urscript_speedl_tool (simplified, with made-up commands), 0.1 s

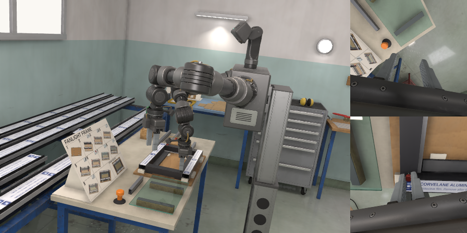R 106 697 1635, 0 100 0, -1 0 100, 12. L -46 467 1295, -1 100 0, 46 0 -89, 50. Base. Camera 1593, 3 25 97, 99 -11 0

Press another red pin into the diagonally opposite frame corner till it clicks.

right: speedl(in_tool([0.000, 0.000, 0.000, 0.00, 0.00, 0.00]), a=5)
right: rq_move(255)
left: speedl(in_tool([0.000, 0.000, 0.000, 0.00, 0.00, 0.00]), a=5)
left: rq_move(140)
set_base([0.000, 0.000, 0.00])
